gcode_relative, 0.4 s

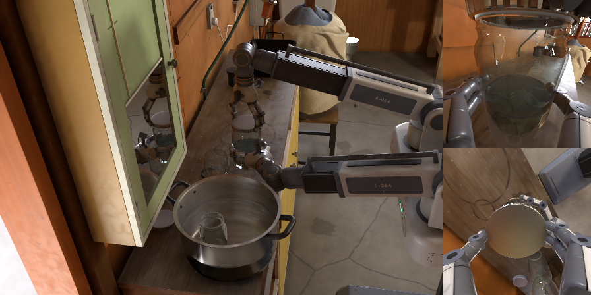R 647 -143 179, 0 1 -100, -84 54 0, 91, tips 0 -56 146, 12 51 146, -12 52 146. L 649 -143 79, 52 -85 -11, -85 -52 1, 94, tips 0 57 146, 12 -54 147, -12 -54 147. Camera 390 1185 1013, 21 -80 -57, -98 -21 -7

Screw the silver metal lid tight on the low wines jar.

T1 G91 G1 X-0.1 Y-0.5 Z-4.0 A0.0 B0.0 C0.0 S75.9
T2 G91 G1 X0.0 Y0.0 Z0.0 A0.0 B0.0 C0.0 S78.8
